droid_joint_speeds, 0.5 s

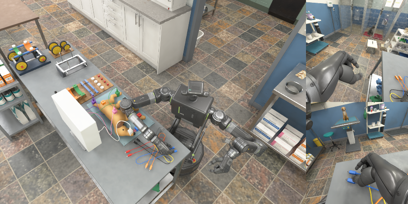R joints 96 42 -88 113 -65 41 -158, 402 24 39, -54 46 -70, 64 77 0, 9, tips 15 29 124, 15 64 125, 7 43 74, -10 40 66, -22 39 60. L joints 89 75 -36 113 89 -78 72, 501 302 251, 23 -62 -75, -94 -34 -1, 9, tips 15 -30 124, 15 -64 125, 6 -43 74, -10 -40 66, -22 -39 60. Torso joints 150. Base. Camera 1145 211 1446, -58 -29 -76, -49 87 5

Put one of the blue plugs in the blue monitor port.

[-0.08, -0.06, -0.04, -0.01, -0.09, -0.07, -0.01, 0.90, 0.000, 0.000, 0.000, 0.000, 0.000, 0.000, 0.000, 0.000, 0.000, 0.000, 0.000, 0.000, 0.000, 0.000, 0.000, 0.00, 0.00, 0.00, 0.00, 0.00, 0.00, 0.00, 0.90, 0.000, 0.000, 0.000, 0.000, 0.000, 0.000, 0.000, 0.000, 0.000, 0.000, 0.000, 0.000, 0.000, 0.000, 0.000, 0.000, 0.000, 0.000, 0.000]
